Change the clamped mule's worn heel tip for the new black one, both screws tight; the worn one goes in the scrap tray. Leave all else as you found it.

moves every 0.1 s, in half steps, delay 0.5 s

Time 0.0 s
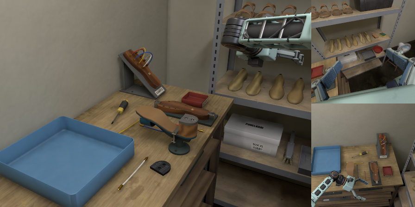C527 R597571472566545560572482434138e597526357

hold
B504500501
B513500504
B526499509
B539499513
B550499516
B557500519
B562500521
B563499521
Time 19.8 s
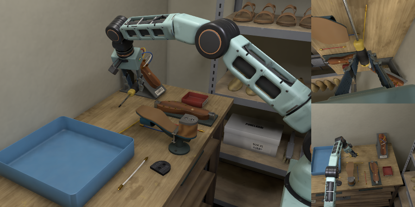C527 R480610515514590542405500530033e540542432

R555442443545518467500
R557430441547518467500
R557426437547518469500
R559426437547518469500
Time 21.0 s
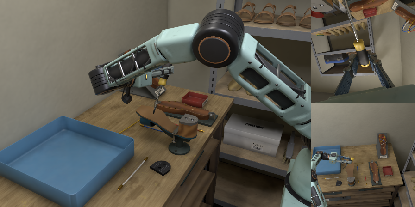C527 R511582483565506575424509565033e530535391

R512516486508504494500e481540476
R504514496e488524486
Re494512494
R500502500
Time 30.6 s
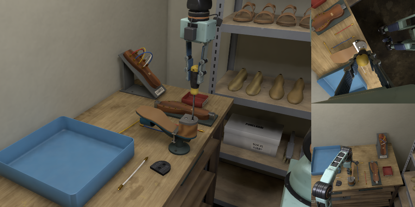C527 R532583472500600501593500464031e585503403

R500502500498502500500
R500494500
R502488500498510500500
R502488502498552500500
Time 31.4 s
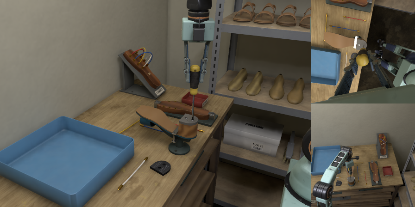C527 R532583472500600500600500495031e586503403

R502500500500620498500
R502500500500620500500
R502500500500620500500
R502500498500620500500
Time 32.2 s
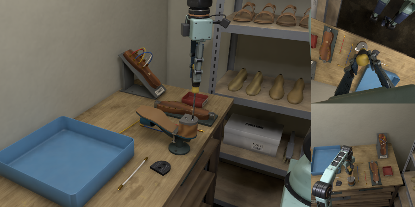C527 R533582472500600500482500402031e585503402

R498500498500620500500
R500500500500618500500
R500500500500620500500
R500500498500620500500
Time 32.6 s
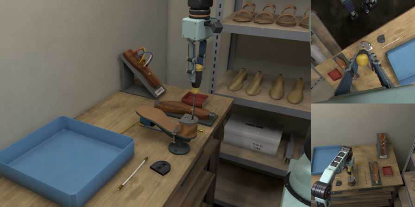C527 R533582472500600500412500453031e584503401

R498500498502620498500
R498500500502620498500
R498500500500620500500
R498500500500620502500
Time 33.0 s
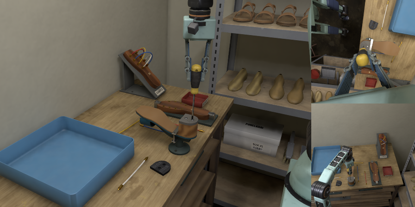C527 R533582472500600499408500540031e583503400

R500500502502614500500
R500500500502570500500
R500500500500524500500
hold
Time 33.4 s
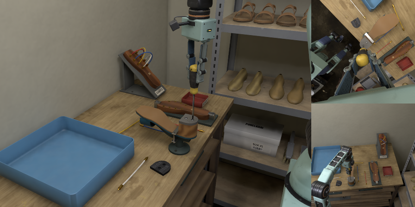C527 R532582471500600500473500596031e581503400

hold
R498506500
R498512500500492500500
R500510500500450500500
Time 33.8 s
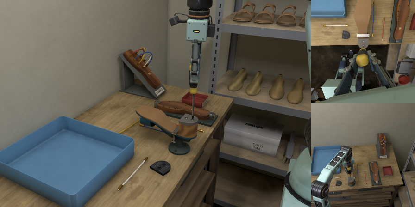C527 R532582471500600500527500596031e581503399

R500506498500406500500
R502504500500384500500
R502504500498380500500
R502504502498378500500
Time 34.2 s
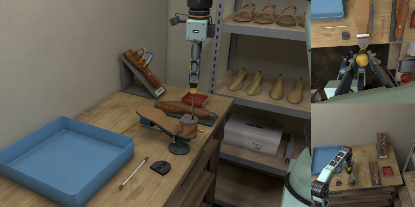C527 R532583472500600500527500596031e580503399

R502504500500378500500
R502504502500378500500
R502504502500378500500
R500504504498378500500
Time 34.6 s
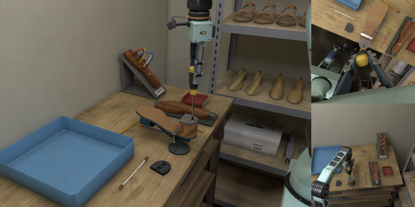C527 R532583471500600500460500592031e582503400

R500504502500378500500
R498504502500380500500
R498504502500380500500
R498504502498378500500
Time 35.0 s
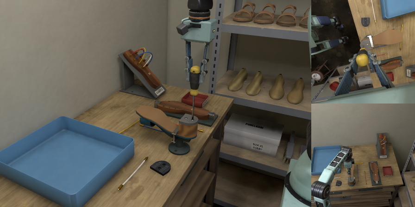C527 R533583472500600500401500515031e583503401

R498504502498378502500
R498504500498378502500
R498504500500380500500
R496504500500378500500
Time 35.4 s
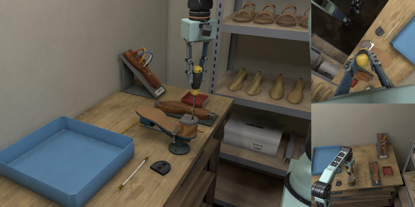C527 R533583472500600500420500440031e584503402

R498504500498378500500
R498504500498378502500
R498504498498378502500
R498504498498380500500
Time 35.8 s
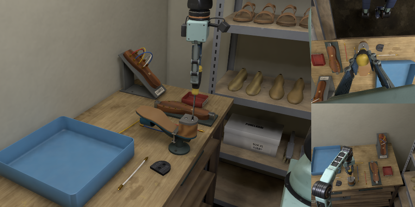C527 R533583472500600500496500400031e584503402

R498500498498386500500
R500494498498428500500
R500486500500482500500
R500486500500546500500
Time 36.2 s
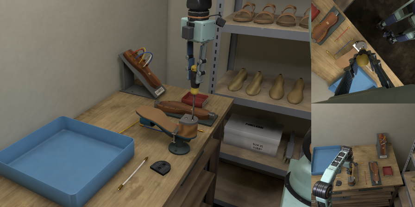C527 R532583472500600500576500435031e585503403

R502496502500594500500
R502502502500616500500
R502500500500618500500
R502500498500618500500
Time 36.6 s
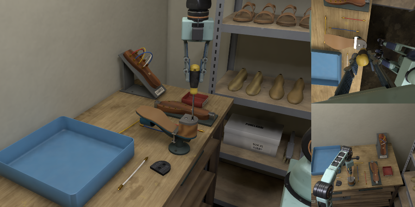C527 R532582472500600500600500492031e586503403

R502500500502620500500
R502500500502620500500
R502500500500620500500e490500494
R500500498500618500500
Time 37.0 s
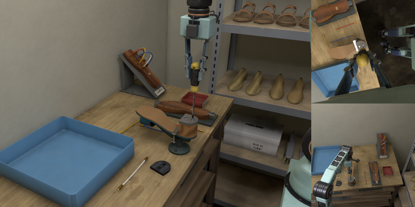C527 R532581472500600500573500432031e585503403

R500500498500618500500
R502500498500620500500
R502500498500620500500
R500500498500620500500
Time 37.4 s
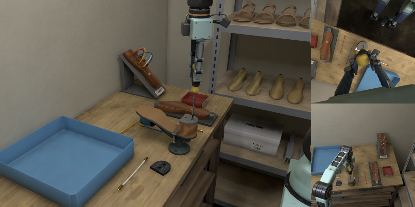C527 R533581472500600500492500400031e584503402

R498500498500618500500
R498500500500618500500
R498500500500620498500
R500500498500620498500
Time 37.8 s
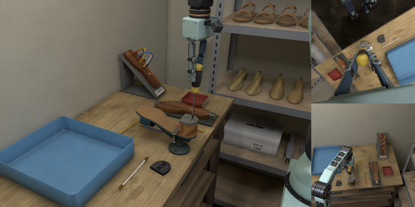C527 R533581472500600500417500444031e584503401

R498500498502620500500
R498500500502620500500
R498500500502620500500
R498500500500620500500
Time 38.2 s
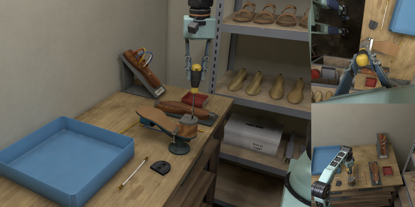C527 R533582472500600499408500540031e583503401

R500500500500612500500
R500500500500570500500
hold
hold
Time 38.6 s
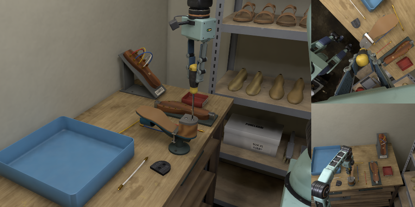C527 R532582472500600500474500597031e582503400

hold
R500500502500500500500
R500502502
R500508500
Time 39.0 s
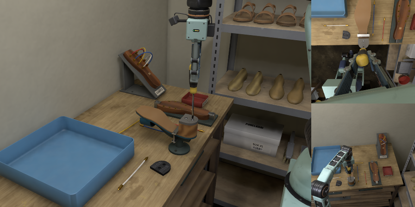C527 R532582471500600499527501596031e581503399

R502510498500492500500
R500508500500450500500
R500504500500406500500
R502504500500386500500
R502504500500380500500
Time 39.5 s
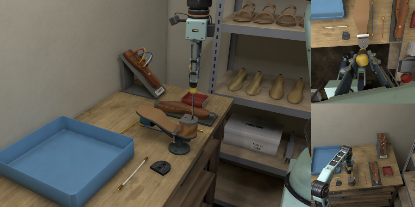C527 R532583472500600499527501596031e580503399

R502504500500380500500
R500504502498378500500
R500504502498380500500
R500504502500378500500
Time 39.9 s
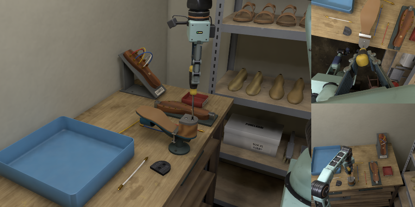C527 R532583471500600500481500598031e582503400

R500504502500378500500
R500504502498378500500
R500504502498378500500
R500504502500380500500
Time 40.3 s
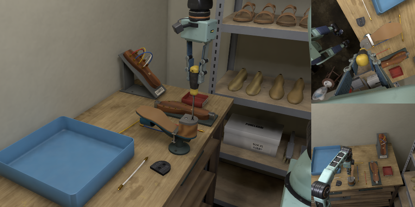C527 R533583472500600500407500537031e583503401

R498504500500380500500
R498504502498380500500
R498504502498378500500
R498504500498378500500
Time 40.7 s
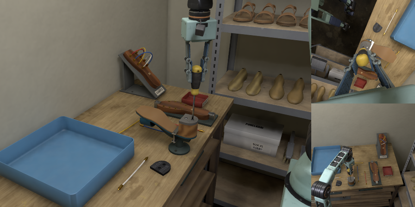C527 R533583472500600500409500459031e584503402

R498504498500378500500
R498504498500378500500
R498504500498380500500
R498504500498378500500
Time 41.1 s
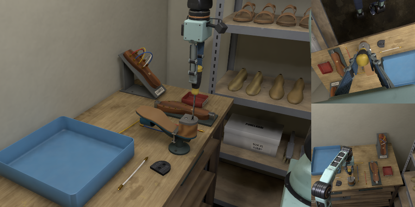C527 R533583472500600500485500401031e584503403

R498502498498378500500
R500500498498386500500
R500492500498428500500
R500486500500484500500
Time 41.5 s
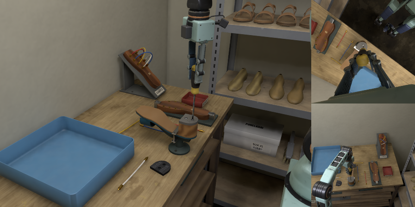C527 R532583472500600500568500427031e585503403

R500488500500546500500
R502496500500596500500
R502500502500616500500
R502500502500618500500
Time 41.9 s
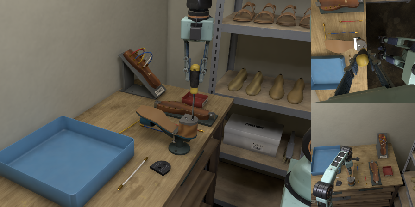C527 R532583472500600500600500491031e586503403

R500500500500620500500
R500500498500618498500
R502500498502620498500
R502500500502620500500
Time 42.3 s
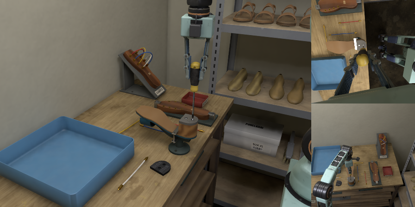C527 R532581472500600500580500441031e586503403

R502500500500618500500
R502500500500620500500e492502492
R500500498500620500500
R500500496502620500500
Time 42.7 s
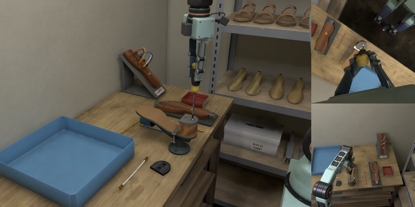C527 R532581472500600500504500400031e585503403

R500500500502620500500
R500500498500620500500
R498500498500620500500
R498500500500620500500
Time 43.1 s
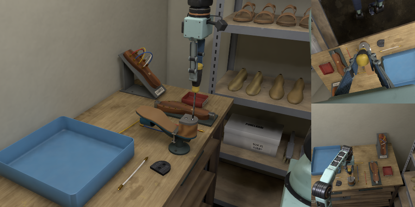C527 R533581472500600499424500435031e584503401

R498500500502620500500
R500500500502620500500
R498500498500622500500
R498500500500620500500
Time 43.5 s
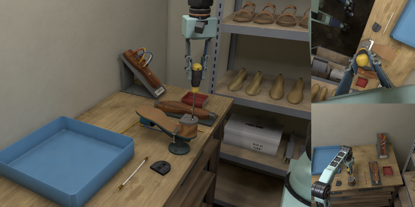C527 R533581472500600500400500507031e583503401

R498502500500620500500
R500500500502612500500
R500500500502570500500
R500500500500524500500
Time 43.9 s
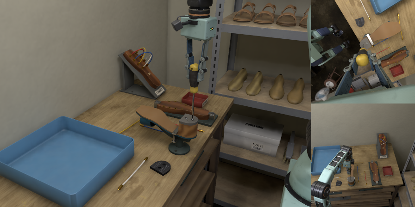C527 R532581471500600500453500588031e582503400

R500500500500504500500
hold
R500498500
R500500500
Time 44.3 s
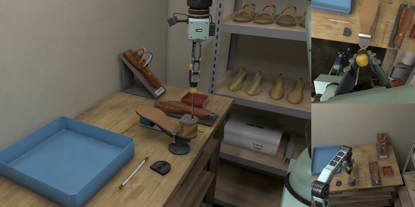C527 R532581472500600500526500597031e581503399

R500506500
R502512500500492500500
R502510500500450500500
R502504500500406500500
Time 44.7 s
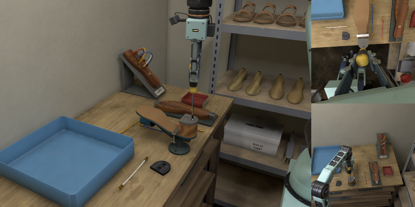C527 R532581472500600500527500596031e581503399

R500504500500384500500
R500504502498378500500
R500504502498378500500
R502504500500378500500
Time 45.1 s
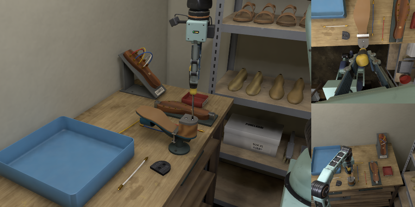C527 R532583471500600500503500600031e582503399

R502504500500380500500
R500504502500380500500
R500504502498380500500
R500504502500378500500
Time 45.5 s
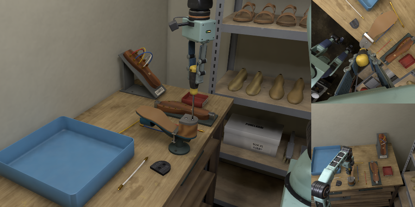C527 R533583472500600500424500565031e582503401

R500504502500378500500
R498504502500378500500
R498504502500378500500
R498504502500378500500
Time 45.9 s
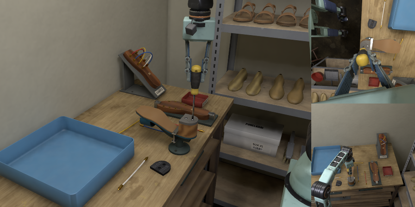C527 R533583472500600500402500482031e584503401

R498504502500380500500
R498504500500380500500
R498504500500380500500
R498504500498380500500
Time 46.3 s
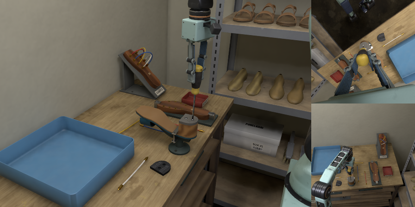C527 R533583472500600500454500411031e584503402

R498504500498378500500
R498504498500378500500
R498504498500378500500
R498504498498388500500
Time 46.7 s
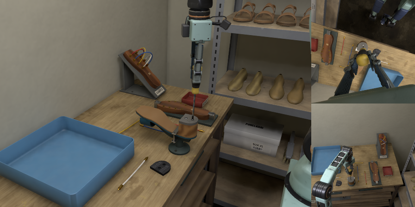C527 R532582472500600500540500408031e585503403

R498504500498428500500
R500504500500472500500
hold
R500504500
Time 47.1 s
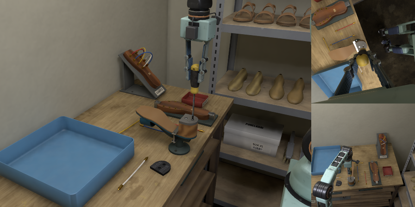C527 R532582472500600500593500463031e586503403

hold
R500496500
R500488500500508500500
R500488500500550500500
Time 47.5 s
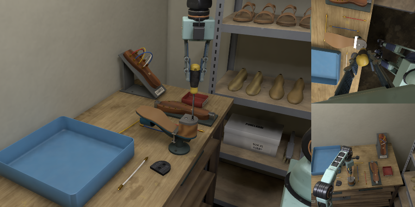C527 R532582472500600500600500495031e586503403

R500496502500594500500
R500500502500616500500
R502500500500620500500
R502500500500618500500
R502500500500620500500
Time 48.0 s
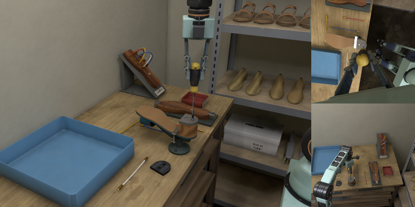C527 R532581472500600500595500470031e586503403

R502500500500620498500
R502500498500620498500
R502502498502618500500
R500502498502620500500
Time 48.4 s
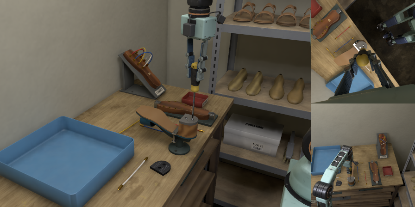C527 R532581472500600500547500412031e585503403

R500500498500620500500
R500500500500618500500e490500494
R500500500500620500500
R500500498502618500500
